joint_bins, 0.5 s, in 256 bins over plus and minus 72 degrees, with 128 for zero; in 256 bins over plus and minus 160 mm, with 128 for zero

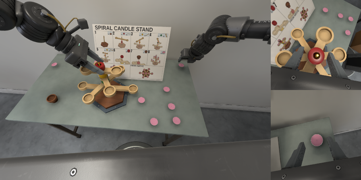R joints 107 43 -122 96 -54 -16 -31, 654 -362 809, 49 -7 -87, -14 -99 0, 55. L joints 118 44 -102 123 -48 20 -81, 460 122 966, 7 -57 -82, -99 -12 0, 58. Torso joints 584. Base. Head -4 55. Camera 122 -4 1268, 57 -3 -82, -6 -100 0

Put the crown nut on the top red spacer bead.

128 128 128 128 128 128 128 128 131 128 130 127 126 132 129 135 128 128 128 128 128 128
